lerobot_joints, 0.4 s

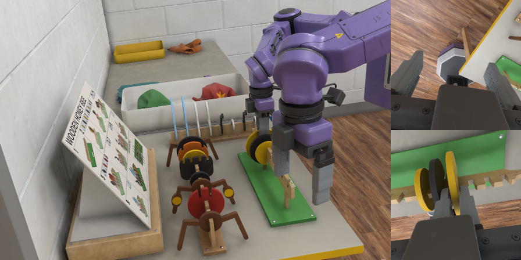R joints 137 89 33 134 -66 -99 93, 357 -325 130, -1 0 -100, -32 -95 0, 15. L joints 137 6 26 72 1 -84 48, 590 140 289, 0 0 -100, 0 -100 0, 94. Torso joints 715. Base. Camera 982 625 688, -36 -83 -42, -90 43 -10
{"right_j1.pos": 137.0, "right_j2.pos": 89.4, "right_j3.pos": 32.7, "right_j4.pos": 133.7, "right_j5.pos": -66.1, "right_j6.pos": -99.2, "right_j7.pos": 93.5, "right_grip.pos": 16, "left_j1.pos": 136.5, "left_j2.pos": 5.7, "left_j3.pos": 26.1, "left_j4.pos": 71.7, "left_j5.pos": 1.3, "left_j6.pos": -83.8, "left_j7.pos": 48.2, "left_grip.pos": 100, "t1.pos": 714.5, "forward.pos": 0.0, "left.pos": 0.0, "turn_left.pos": 0.0}

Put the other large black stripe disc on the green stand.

{"right_j1.pos": 139.6, "right_j2.pos": 90.3, "right_j3.pos": 35.2, "right_j4.pos": 134.2, "right_j5.pos": -60.6, "right_j6.pos": -104.8, "right_j7.pos": 95.6, "right_grip.pos": 16, "left_j1.pos": 136.6, "left_j2.pos": 5.7, "left_j3.pos": 26.0, "left_j4.pos": 71.9, "left_j5.pos": 1.2, "left_j6.pos": -83.6, "left_j7.pos": 48.2, "left_grip.pos": 100, "t1.pos": 714.8, "forward.pos": 0.0, "left.pos": 0.0, "turn_left.pos": 0.0}
